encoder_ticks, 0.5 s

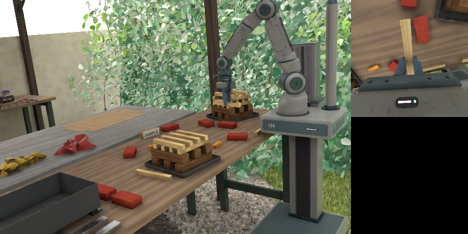R joints 51 12 -30 132 9 39 14, 129 -340 168, -1 1 -100, -98 20 1, 19. Torso joints 548. Base. Camera 1814 643 585, -76 -61 -24, -61 79 -9
2624,2183,1705,3550,2150,2488,2211,19,548,0,0,2048

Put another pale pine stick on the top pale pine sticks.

2523,2224,1805,3455,2140,2534,2167,12,548,0,0,2048
